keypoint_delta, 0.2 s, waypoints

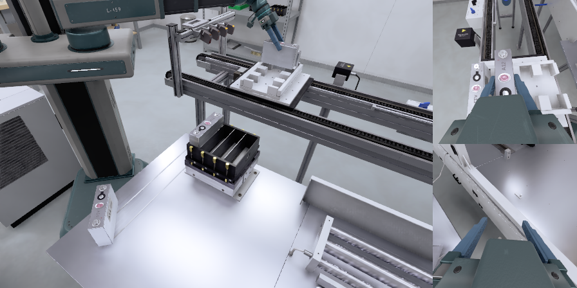R -632 370 194, 15 71 -69, -98 0 -22, 80. L 290 383 1081, 56 75 -34, -52 0 -85, 40. Camera 690, 1 67 75, 100 -2 0

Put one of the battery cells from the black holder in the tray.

R500508500500500499500501499 L500508499507498510495498494
